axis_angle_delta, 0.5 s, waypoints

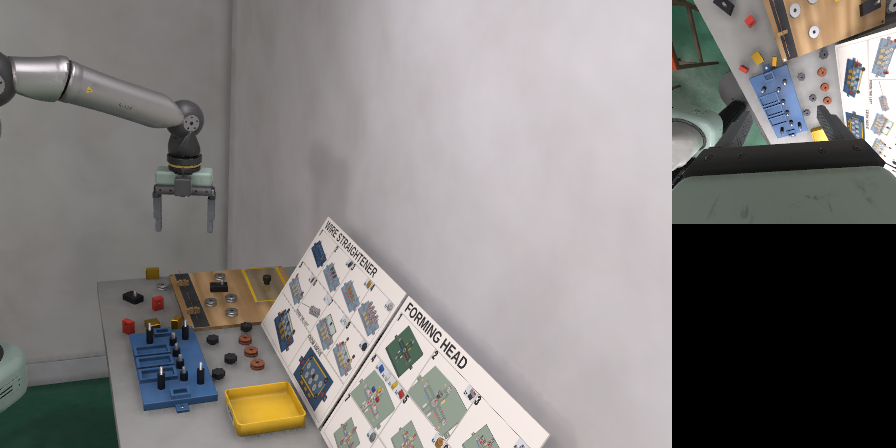R 357 -313 270, 0 0 -100, 38 -93 0, 94. Base. Camera -945 -992 807, 91 25 -33, 29 -96 7

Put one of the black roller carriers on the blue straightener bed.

position: 14.8 2.2 -0.7; rotation: 0.01 -0.01 -1.00 27.4; gripper: 7.4
base: 0.0 0.0 0.0
